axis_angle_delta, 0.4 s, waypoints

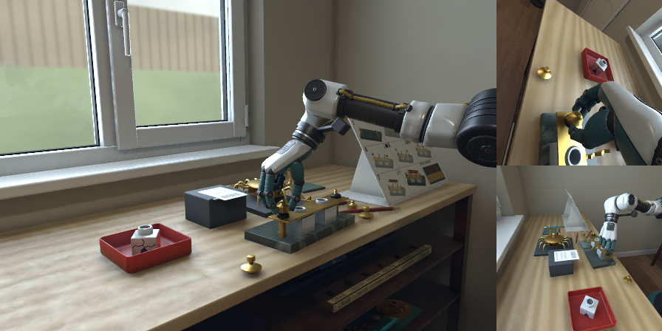R 512 -507 87, -1 0 -100, 84 55 -1, 21, tips 15 29 124, 24 66 125, 6 63 125, -10 40 66, -21 39 60. Base. Camera 340 273 317, 30 -94 -18, -95 -30 -2

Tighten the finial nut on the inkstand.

position: 0.0 0.0 0.1; rotation: 0.02 -0.01 -1.00 20.6; gripper: 0.4; thumb: 0.1 1.2 -0.3; index: -0.1 -0.5 -0.1; middle: 0.0 -0.6 -0.2; ring: 0.0 0.1 -0.2; little: 0.0 0.0 -0.2
base: 0.0 0.0 0.0
